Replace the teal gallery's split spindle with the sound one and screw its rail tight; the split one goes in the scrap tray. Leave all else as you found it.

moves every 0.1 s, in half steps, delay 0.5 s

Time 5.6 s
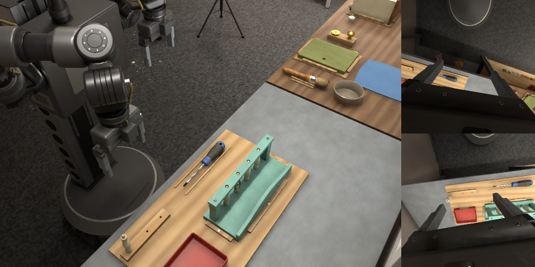C548 R454668382500600500552500585110e391599397 L467664480500600500552500585110e459581548

hold
R500496500 L500496500
R500488500e500488500 L500488500e500488500
R500476500e500476498 L500478500e500476500
R500466502e500464498 L500466500e502464500
R498458502e500458500 L498456500e500458500
R500446500e501452506 L500446500e496454502
R500444500e503452508 L500446502e494454503
R500452500e500456504 L500452502e496456500
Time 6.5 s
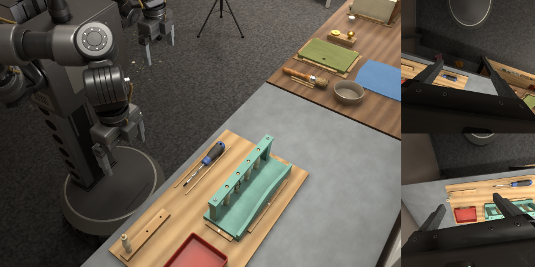C548 R454666382500600500552500585110e392598397 L467662480500600500552500585110e458580548

R500458500e500458500 L500458500e500458500
R500458500e500458500 L500458500e500458500
R500458500e500458500 L500460500e502458500
R500458500e500458500 L498458500e500458500
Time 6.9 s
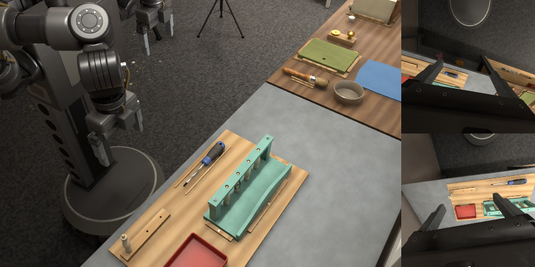C548 R454656382500600500552500585110e392589397 L467652480500600500552500585110e458572548

R500460500e500460498 L498460500e502458500
R500458500e500458498 L500458500e500458500
R500458500e500458500 L500458500e500458500
R500458500e500458500 L500458500e500458500
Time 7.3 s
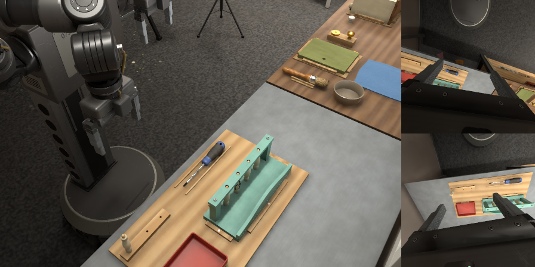C548 R454647382500600500552500585110e392580398 L467643480500600500552500585110e458563549

R500458500e500458500 L500458500e500458500
R500458502e500458500 L500458502e500458500
R500458502e500458500 L500458502e500458500
R500458500e500458500 L500458500e500458500
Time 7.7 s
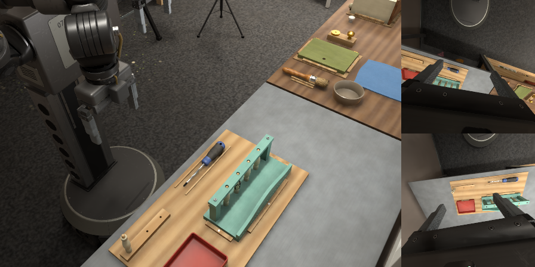C548 R454637382500600500552500585110e392569398 L467633480500600500552500585110e458552549

R500458500e500458498 L500460500e500458500
R500462500e498458496 L500462500e502458498
R498470500e497462490 L500470500e508460497
R498482500e497476492 L500480500e506474497
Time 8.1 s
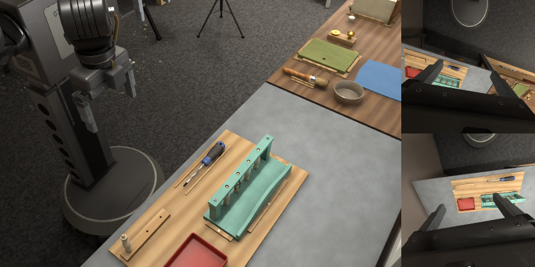C548 R454628382500600500552500585110e392560398 L467624480500600500552500585110e458543549

R500492500 L500492500
hold
hold
hold
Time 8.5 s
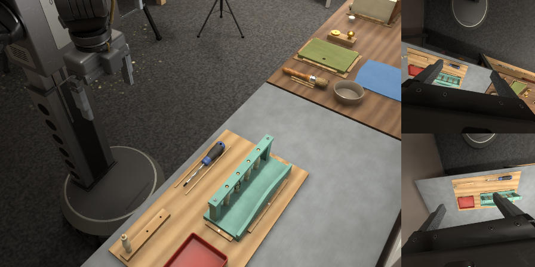C548 R454620382500600500552500585110e391551397 L467616480500600500552500585110e458534548

hold
B504500498
B513500494
B526500488
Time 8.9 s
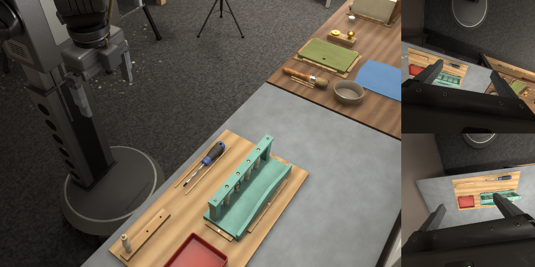C548 R454619382500600500552500585110e391550397 L467615480500600500552500585110e459533548

B539499481
B549499476
L509504489 B557499474
B561498472
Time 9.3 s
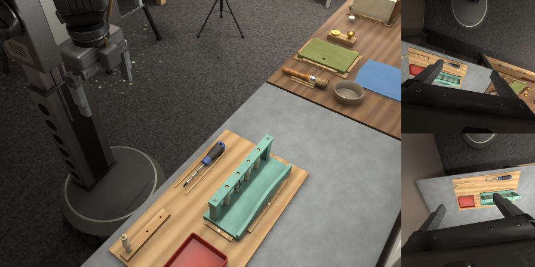C548 R454618381500600499553500585110e393550395 L468615479500600500553500585110e461533547

B563498469
R494498501 B561498471
B558499474
B551499477
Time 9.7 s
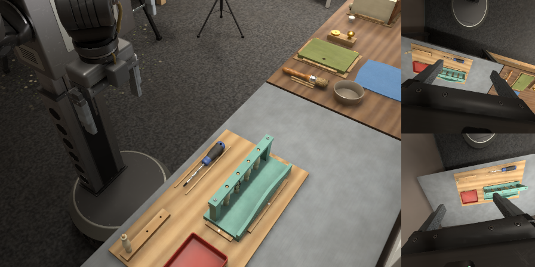C548 R463619364500600500558500581110e401550383 L483615461500600500558500581110e480533530

B541499481
B528499486
R495494509 L493496509 B515500493
B505500495
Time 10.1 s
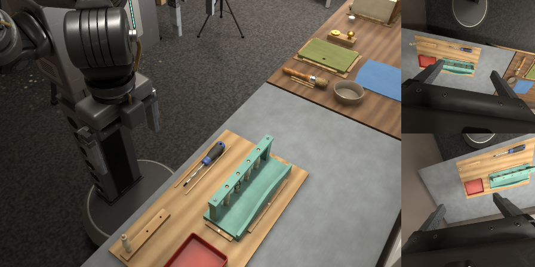C548 R471619342500600500565500576110e411550367 L500615437500600500565500576110e502533506

B500500490
B499500486
B499500490
hold
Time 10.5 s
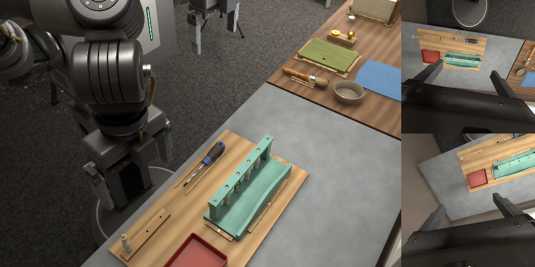C548 R475620330500600500569500573110e416550359 L508616423500600501569500573110e513533493

hold
hold
hold
hold
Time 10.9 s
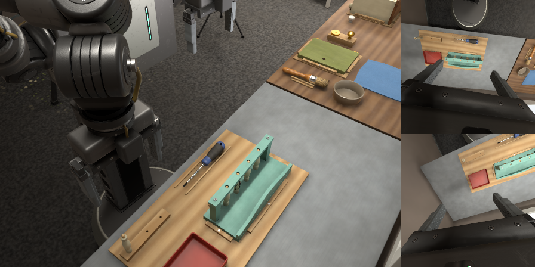C548 R470619331500600500571500571110e413550359 L505615423500600500571500571110e513533491

hold
hold
hold
hold
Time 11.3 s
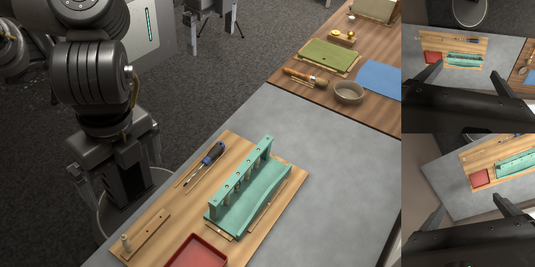C548 R470619330500600500571500571110e413550359 L506615422500600500571500571110e513533491

hold
R504506514500494500460 L502502504498486502460e520506500
R507518525500488500460 L504508503496470502460e542514501
R515532543500478500460 L511514507495448507460
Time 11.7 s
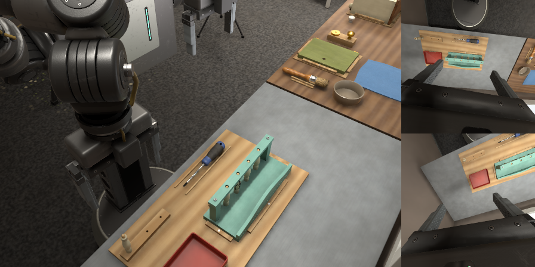C548 R470619330500600500571500571110e413550359 L506615422500600500571500571110e513533491

R525544559500470500500 L517520508493428509460
R529550571500464500460 L522522512493414513472
R527552575500462500472 L520524514494410515500
R525552576500462500500e515512494 L518522514496410517500e555526526
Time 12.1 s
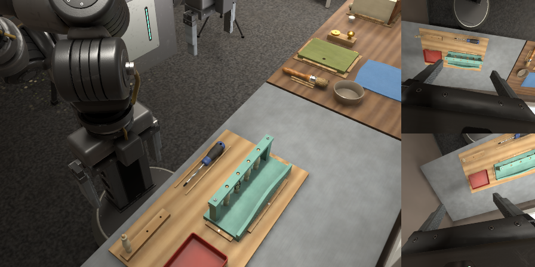C548 R470621333500600500568500574110e412550358 L506616423499600499563501578102e518534491

R525552574502462500500e524512497 L518522512496410517500e550526528
R525550572502462500500e530512498 L517522510498412518500e550528528
R525552574502462500500e536514500 L517522510501412522500e550532528
R527554575502464498500 L519522510501412524500e548532529
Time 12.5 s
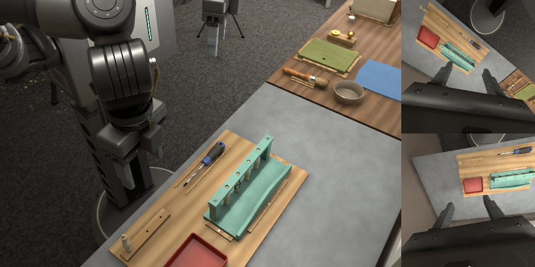C548 R475629344500600499551501586061e412552356 L509620424494600493517508598062e527538494

R527554575500464500500 L520522512503412526500e546534531
R527552573500462500500 L518522512503412526500e544534531
R527552573500462500500 L518522512505412528500e542536531
R525552576502462500500 L518522512506414530500e540536533
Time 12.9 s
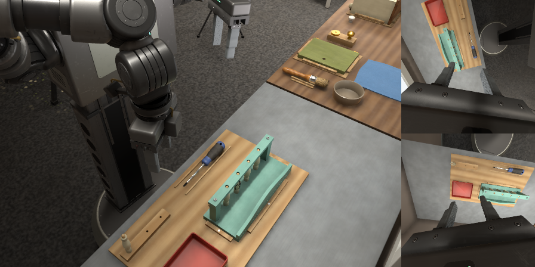C548 R480641360499600499525501597054e418555355 L513625427488598485453508588060e539544500

R525552574502462500500 L518522512508416531500e536536534
R525552574502462498500 L519522510510416533500e534536534
R525552574500462498500 L518522512510416535500e532538534
R527552573500462500500 L518520512510418537500e531540537
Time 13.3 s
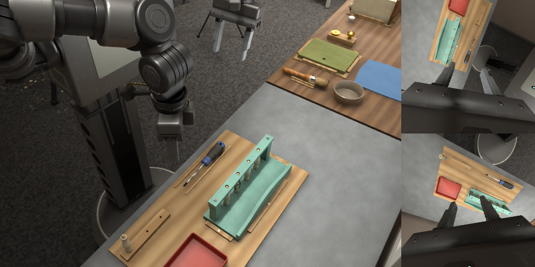C548 R486652376500600499498501600054e428558357 L517630429482596477409493542060e549551506

R527552573500464500500 L518522512513418539500e529540537
R527554573502464500500 L520522512515418541500e526542535
R525554572502462500500 L519520510515422543500e525540537
R522558568500460500500 L517522510517422544500
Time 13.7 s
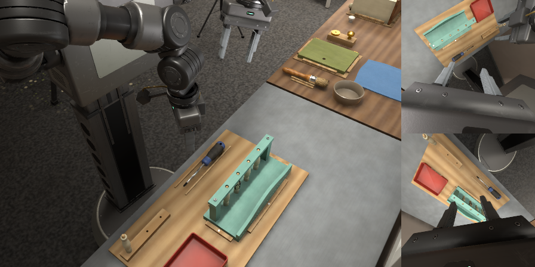C548 R491663391500600500470500595054e441563362 L521634431477592470406470481060e556559513

R522564564500462498500 L518522512517422544500
R519572558500464498500 L518522512520424546500
R518576548500470500500 L518520512520426548500e513542539
R514582537500482500500e545580519 L517520510522426550500e513540539
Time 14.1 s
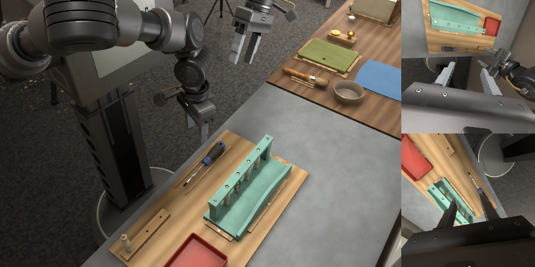C548 R497675407500600500445500584054e456569371 L525639434471588462446452431060e562567520

R509588525e540602497 L517520510522428550500e511542539
R504588516e531608488 L517520510524432550500e508542535
R501586508e520606485 L517520510524436550500e506540534
R500566504e511580489 L513514509519452538500e505530528
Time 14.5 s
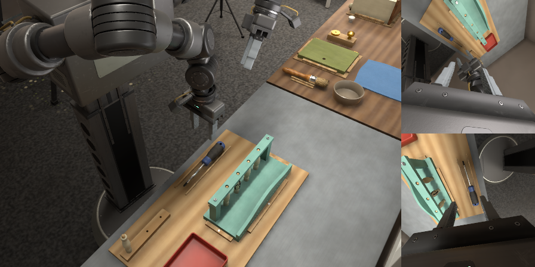C548 R502691421499600499423500564054e472582383 L529644437465582455516457411060e568579530

R500542500e505554489 L507508505511470525500e502518516
R500520500 L502504502506484513500
hold
hold
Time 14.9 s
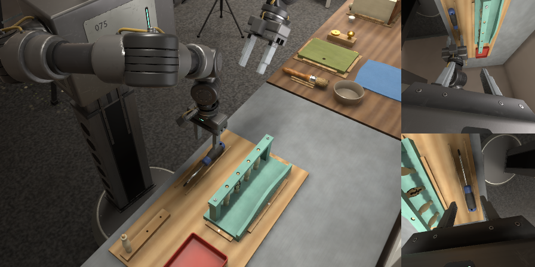C548 R503708425499600500421500562054e478599383 L532648439461577449564483425060e569585536

hold
R498508500
R498520498
R498534498502500500500e499538492
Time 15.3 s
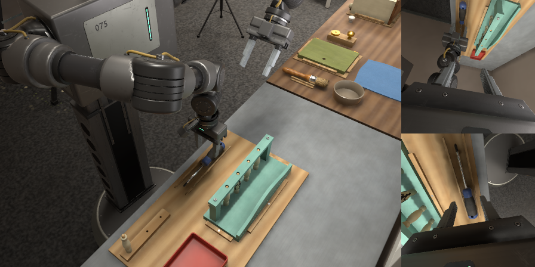C548 R503716425500600500421500562054e479612381 L534650440459574447579500439060e570590540

R500544498e496562486
R500546498e494570487
R500540498e495560493
R498530500e496542497
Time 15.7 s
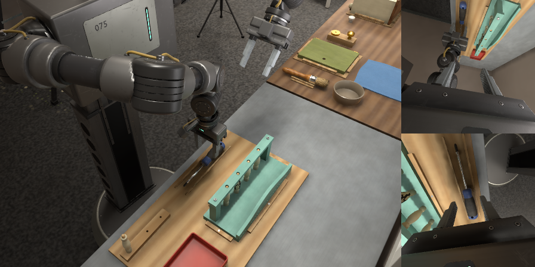C548 R503718425500600499421500562054e479613381 L534650440459574447579500439060e570590540

R498518500
R498510500
hold
R500500500
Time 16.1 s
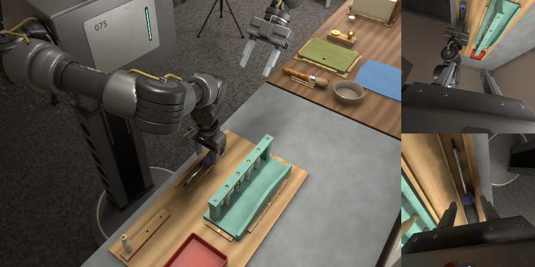C548 R503726425500600501421499562054e479623379 L534650440459574447579500439060e570590540

R500500500500500500460
R500500500500500500460
R498500500500500500460
R498500500500500500460
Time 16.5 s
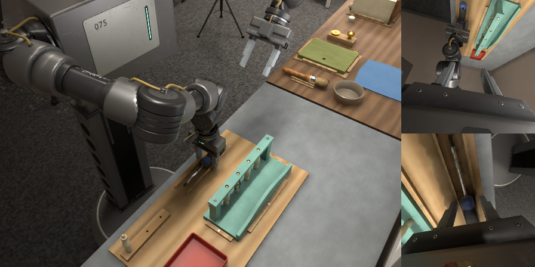C548 R503729425500600500421500562054e478629378 L534650440459574447579500439060e570590540

R500500500500500500464
hold
hold
hold
R500486500
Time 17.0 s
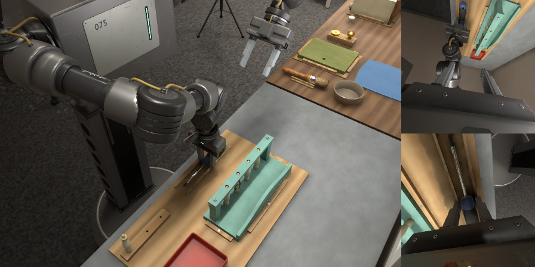C548 R503729425500600500421500562027e478629378 L534650440459574447579500439060e570590540

R500468500
R500442498
R503420494502500498500
R511412489515500488500
R516416484530498478500e441456406
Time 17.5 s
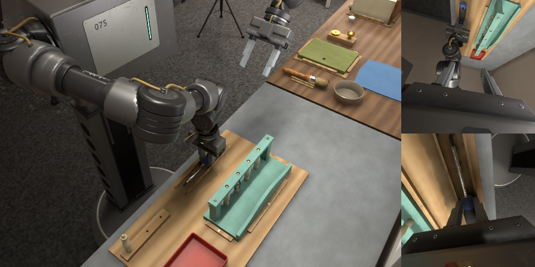C548 R503728425500600500421500562027e478628378 L534650440459574447579500439060e570590540

R521416477537498471500e421470391
R523416475539500469500e408486390 L497500494
R525414475541500469500e401500397 L491502489
R523416475541498469500e396512406 L482508480
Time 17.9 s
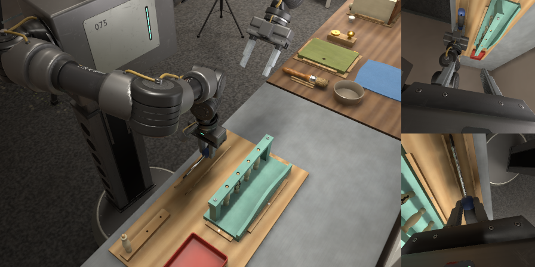C548 R504714424504600504421500562027e475618372 L534650440459574447579500439060e570590540

R523416475539498469500e400520419 L469514463
R521420475537500471500e410526438 L462520450
R517438478530500478500e433522460 L465518456
R510460485518500486500 L474512471
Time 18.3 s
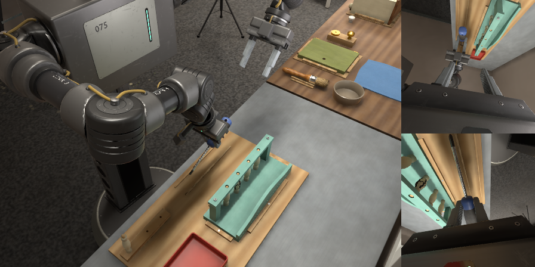C548 R508698420522594527421500561027e463614355 L534650439459574447579500439060e570590540

R506480497509500493500 L488504487
R502494504
hold
hold
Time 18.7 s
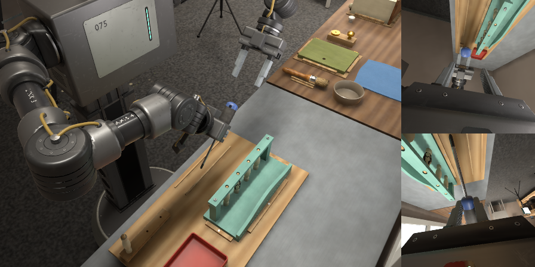C548 R513680414540575553420500561027e440618337 L527654430459574447579500439060e572587527

hold
hold
hold
R498500500 L498500500
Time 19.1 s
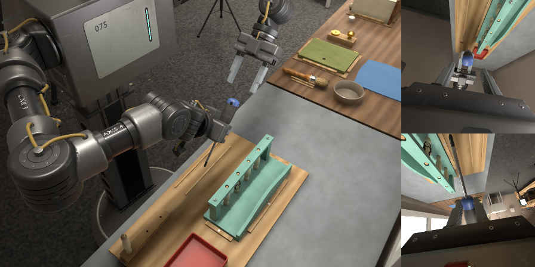C548 R514677414542571556420500560027e437620335 L525654429459574447579500439060e572587524

hold
hold
hold
L495506495
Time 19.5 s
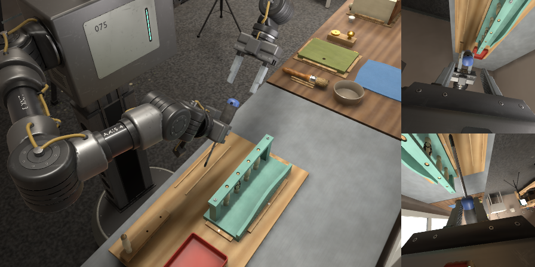C548 R514677414542571556420500561027e437619335 L525654428459574447579500439060e572587524

L490516487
L481532476
L476544467
L474548465
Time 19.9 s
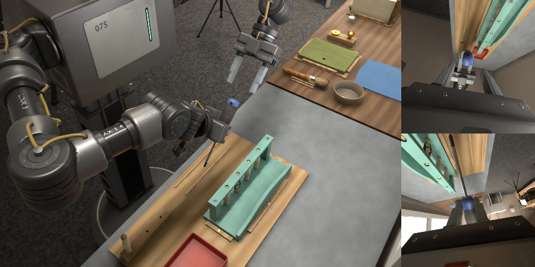C548 R514678414542572556420500561027e437620335 L525654428459574447579500439060e572587524

L474544467e505514437
L474540471
L477538475
L484530482
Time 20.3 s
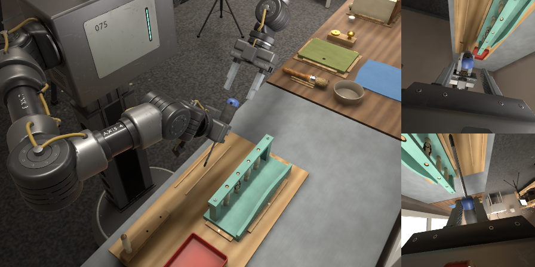C548 R514677414542572556420500561027e437620335 L522660424459574447579500439060e574589516

L490518487
L495508495
L498502498
hold
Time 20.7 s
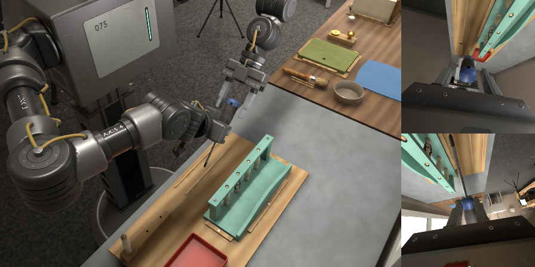C548 R514678414542572556420500561027e437619335 L516669417459574447579500439060e575593503

L500498500500500498460
L500500500500500498460
L500500500500500500460
L498500502500500500460
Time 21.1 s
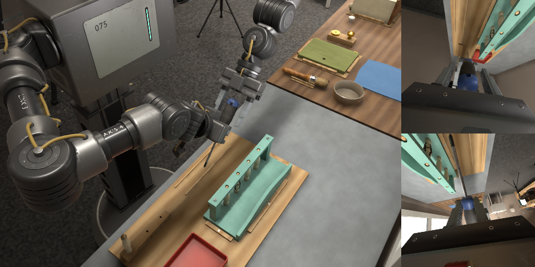C548 R514678413542572556420500560027e437619335 L515672415459574447579500439060e575595500

L500498502500500500460
L500500500
hold
hold
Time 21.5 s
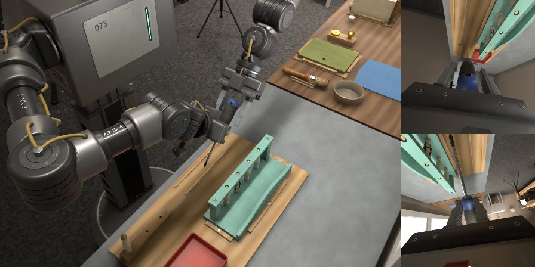C548 R514678414542572556420500561027e437619335 L515672415459574447579500439047e575594500

hold
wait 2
R498498502500500500540
R500498502500500500540
R500498500500500500540
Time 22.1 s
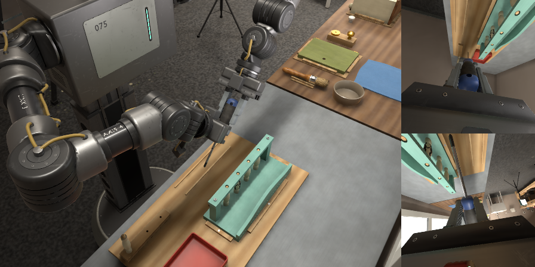C548 R514678413542572556421500561027e437619335 L515672415459574447579500439033e575594500

R500498500500498498540
R498500500500500500540
R498500500500500500530
R500500500
hold
L500498500
hold
